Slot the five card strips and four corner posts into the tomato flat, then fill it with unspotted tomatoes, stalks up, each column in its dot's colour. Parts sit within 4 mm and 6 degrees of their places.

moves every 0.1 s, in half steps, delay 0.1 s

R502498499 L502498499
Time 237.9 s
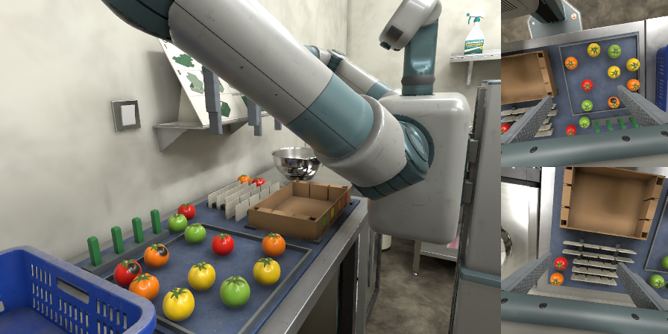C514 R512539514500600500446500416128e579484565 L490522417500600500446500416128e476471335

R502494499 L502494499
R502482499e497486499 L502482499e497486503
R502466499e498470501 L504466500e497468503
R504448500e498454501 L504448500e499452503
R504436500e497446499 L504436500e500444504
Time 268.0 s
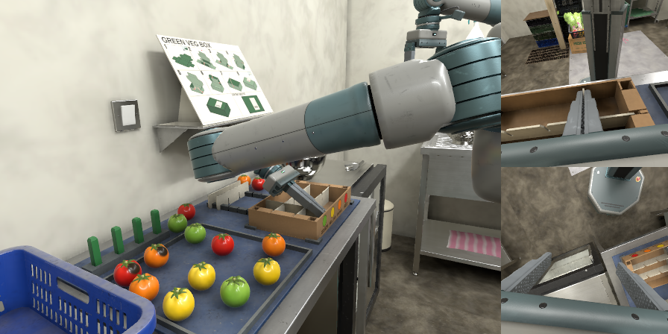C514 R636510507500600500411500455128e718463503 L545590455570556456446501416007e480533403

L501498497
hold
L501492497
L501474497
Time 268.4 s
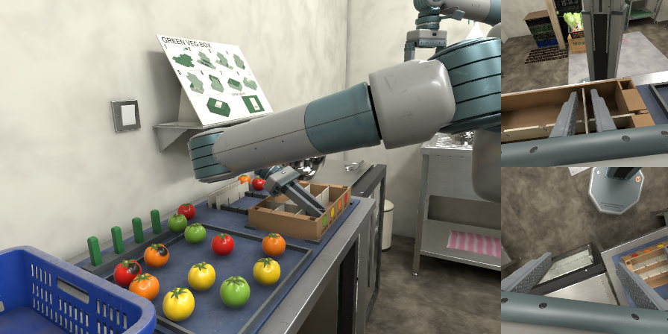C514 R636510507500600500411500455128e718463503 L545590454570556455446500416026e480533403

L500452500
L496428506499494498500
L492418517498488496500e488462499
L479432540497472493500
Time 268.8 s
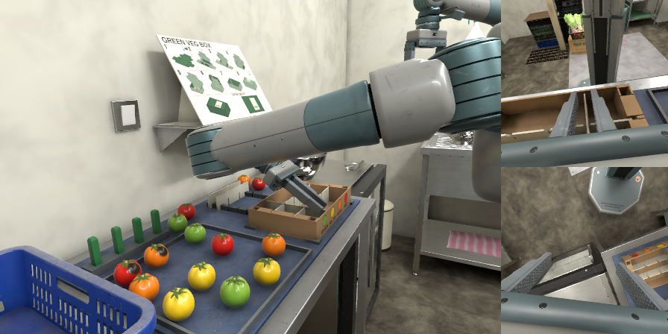C514 R636510507500600500411500455128e718463503 L545582455570556457448500415026e478529402

L464456567495458489500
L447484596494440487500
L434502617497430488500
L423512627499424494500e497516484
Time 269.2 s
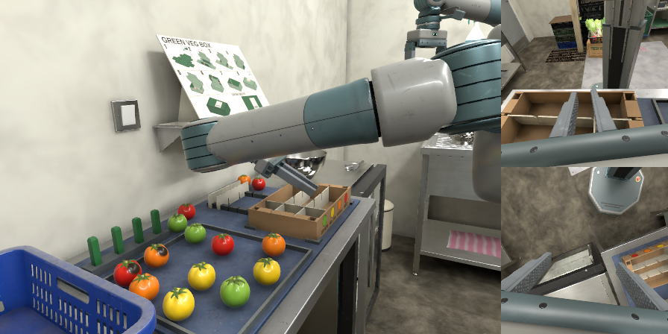C514 R636510507500600500411500455128e718463503 L539575467582551475471500404026e477528400

L419514631501424497500e498508490
L414514631501424502500
L412514632500426504500
L408514631499426507500
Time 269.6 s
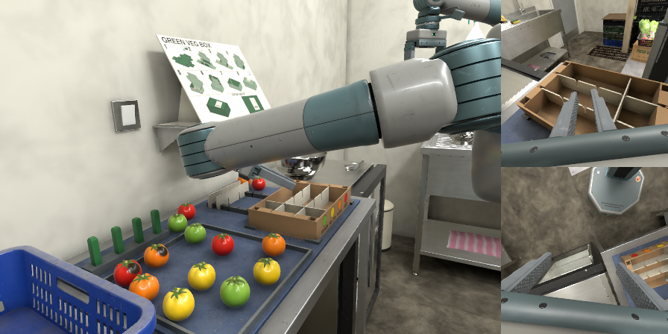C514 R636509507500600500411500455128e718463503 L525578490586549512514499401026e476529398

L406514632499428507500
L405514630499428507500
L404516627497428508500e509496525
L405514624497428508500e510488531
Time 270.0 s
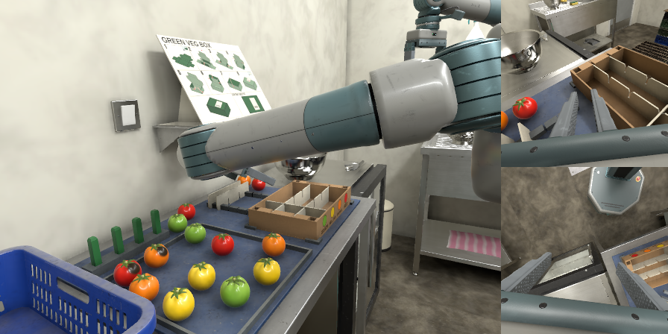C514 R636510507500600500411500455128e718463503 L509580512573552544553499415026e477529400

L408512616496432506500
L423510596496442506500
L443508572498458505500
L468504541499474503500
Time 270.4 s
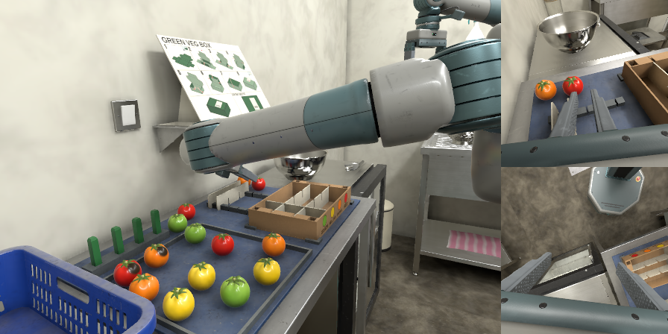C514 R636510507500600500411500455128e718463503 L494583531551556566580499440026e479527405

L486500517
hold
hold
hold
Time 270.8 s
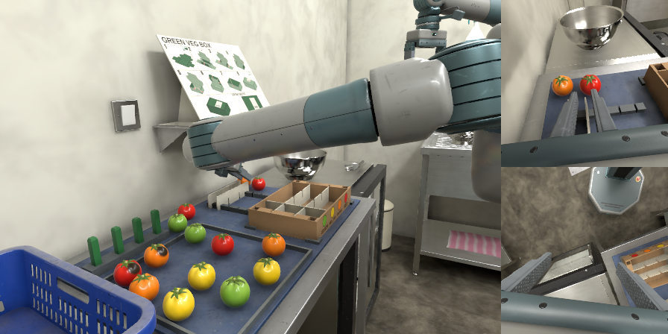C514 R636510507500600500411500455128e718463503 L491583535545556570584499446026e479527406

L502510499501500502500
L502520499
L502530499
L501530497501500502500
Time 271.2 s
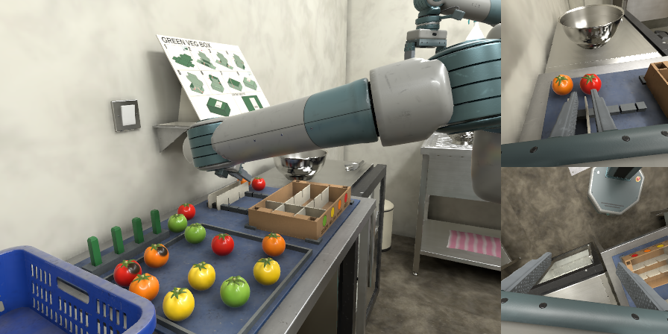C514 R636510507500600500411500455128e718463503 L491585535544556570584500446026e480529406

L501528497
L501524497
hold
hold
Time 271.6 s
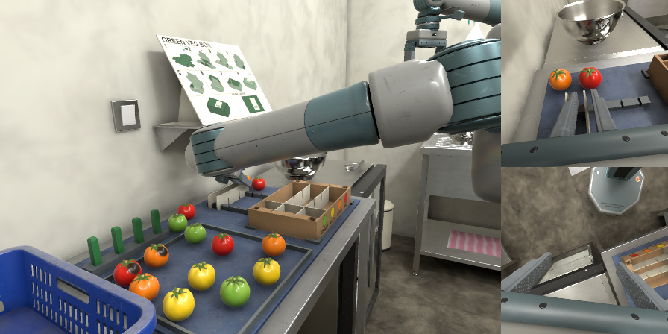C514 R636510507500600500411500455128e718463503 L491590535544556570584501446026e481532407

hold
L501498497500500500474
hold
hold
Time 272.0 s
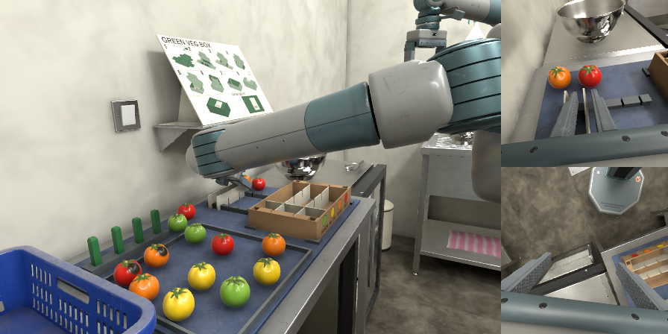C514 R636510507500600500411500455128e718463503 L491591535544556570584501446004e481532407

hold
hold
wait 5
L501476497
L503458497
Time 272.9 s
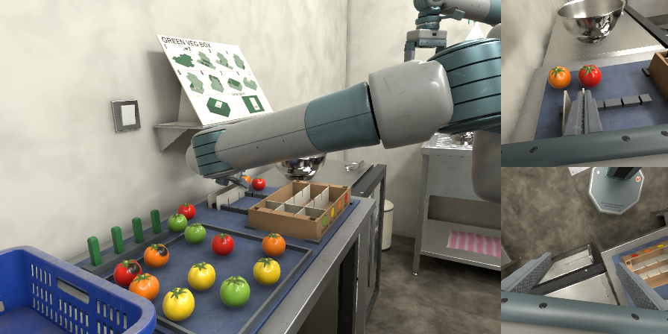C514 R636510507500600500411500455128e718463503 L491591535544556570584500446002e481531407

L506446495
L517452488502504499500
L545458473506510495500
L576464455510516493500
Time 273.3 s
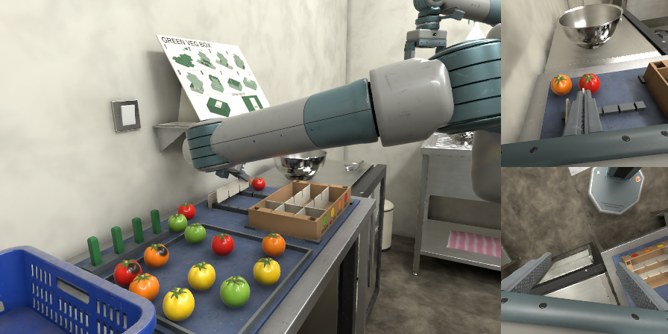C514 R636510507500600500411500455128e718463503 L493582533546555570583501445002e478527404

L603466436511522491500
L618462427511528491500e480506452
L627460421507534492500e485500461
L630458419505540496500e489494476
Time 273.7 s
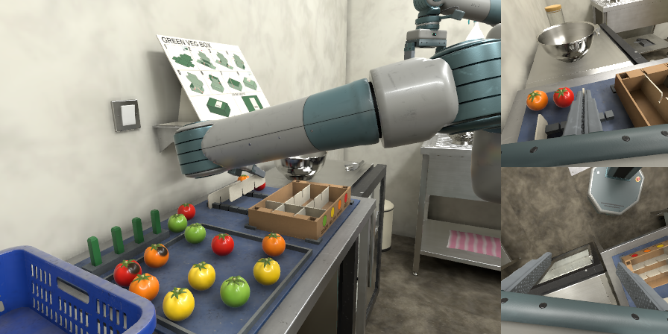C514 R636509507500600500411500455128e718463503 L511577522557549566575501434002e474527394

L631462417501548497500e496494491
L632464414500556500500e502492510
L632474412497566503500
L629482411496576506500
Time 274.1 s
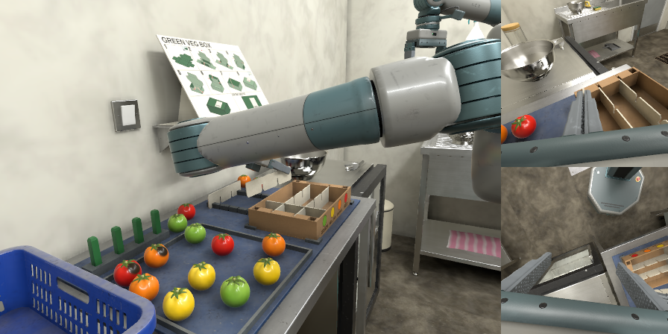C514 R636509507500600500411500455128e718463503 L533571508574549546553501415002e473526393

L619494413495584509500
L605502417497588508500
L589506425497590508500
L575508433499590507500e568494623
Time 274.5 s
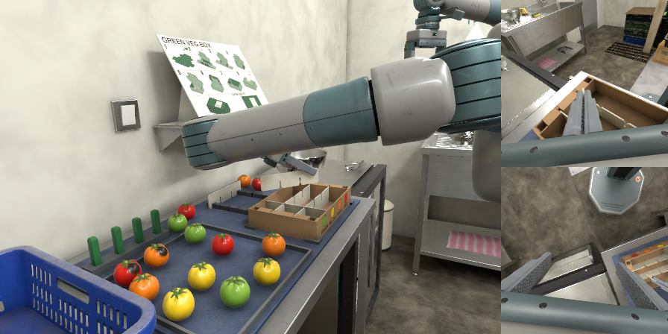C514 R636510507500600500411500455128e718463503 L551571494585553506506501400002e480526407

L564510438500590509500
L554512445501586506500
L541508455501570506500
L529506467502552504500
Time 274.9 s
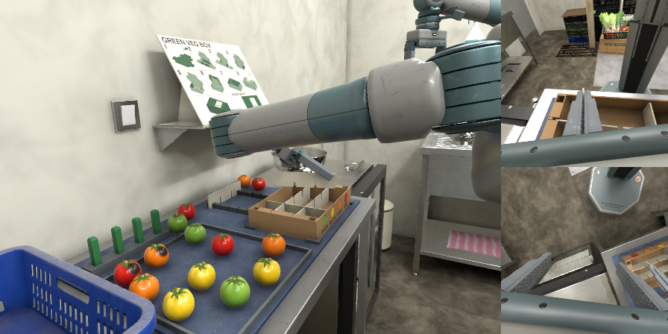C514 R636510508500600500411500455128e718463503 L561573485575556465458500409002e492525426

L515504480501530502500
hold
L499500494500504500500
hold
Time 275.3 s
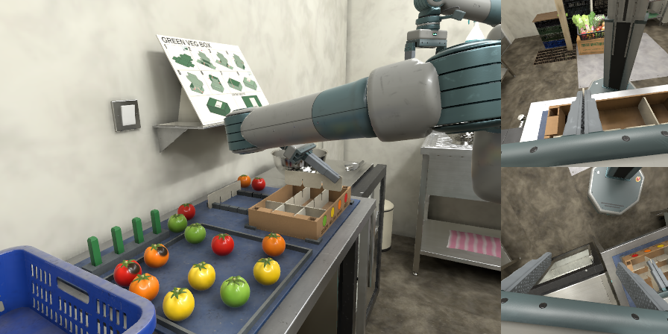C514 R636510507500600500411500455128e718463503 L563574483569557456446500416002e496525430

hold
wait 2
L501508497
L499520498
L499536498
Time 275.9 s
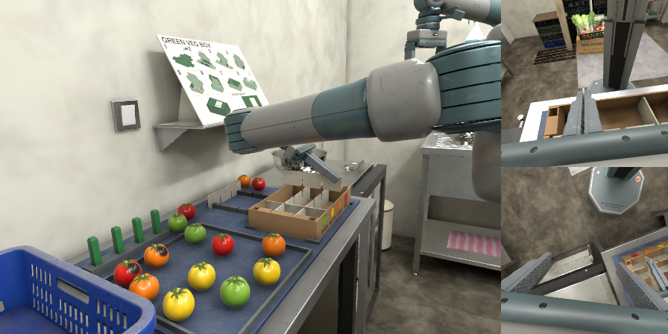C514 R636510507500600500411500455128e718463503 L563575483569557456446500416002e496525430

L499546498
L501556497
L501560497
L500556496
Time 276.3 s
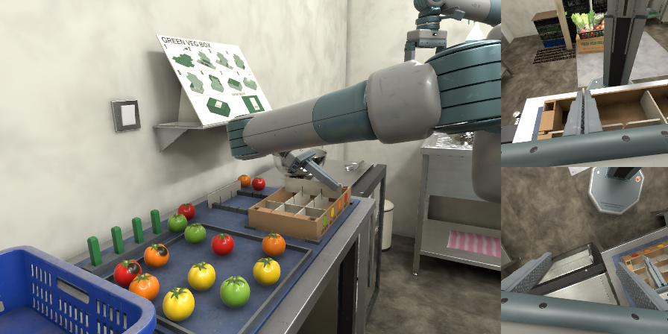C514 R636510507500600500411500455128e718463503 L563582483569557456446500416002e498530431

L500548496
L500528496
hold
hold
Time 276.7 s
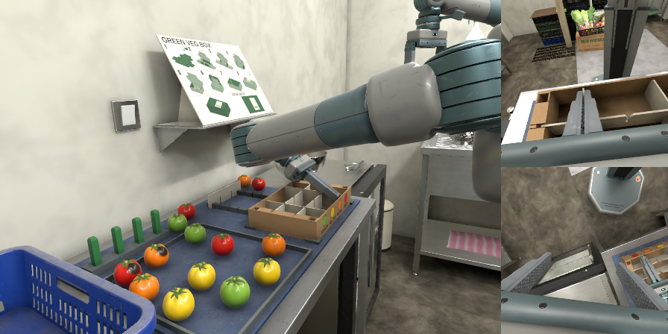C514 R636510507500600500411500455128e718463503 L563590483569557456446500416002e499533431

hold
L500500496
L500500496500500500524
Le505496506
hold
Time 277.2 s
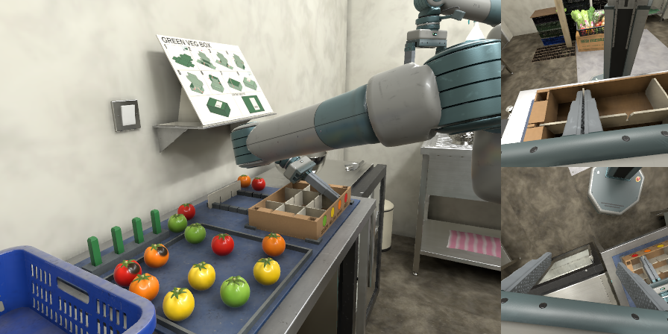C514 R636510507500600500411500455128e718463503 L563590483569557456446500416026e499533431

hold
L501494497
L501476497
L499454498
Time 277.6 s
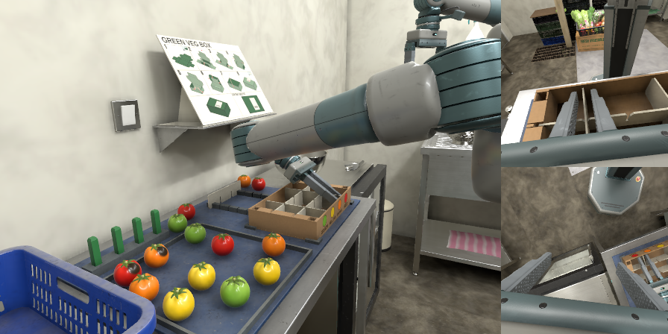C514 R636510507500600500411500455128e718463503 L563590483569557456446500416026e499532431

L496430500499496498500
L489420505498492496500
L473430519497480493500
L456450533495468489500
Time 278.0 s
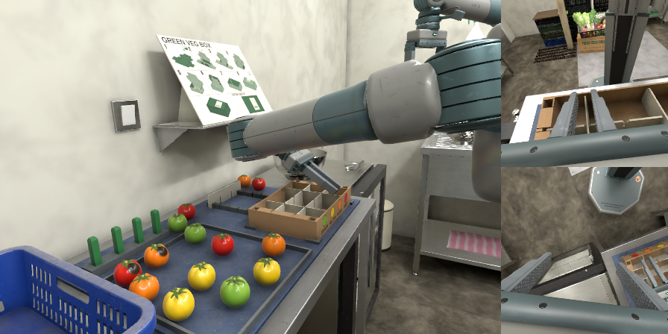C514 R636510507500600500411500455128e718463503 L562579484571556458449500414026e496527429

L432478553494450487500
L411496566495438485500e468514458
L397508577497432488500
L389510581500432491500
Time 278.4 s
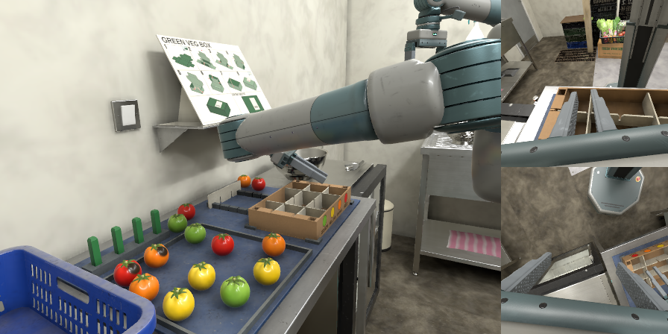C514 R636510508500600500411500455128e718463503 L551575493584549478475500403026e490529422

L386510582500434496500
L386512582501434497500
L384512583500434500500
L382512584500434500500
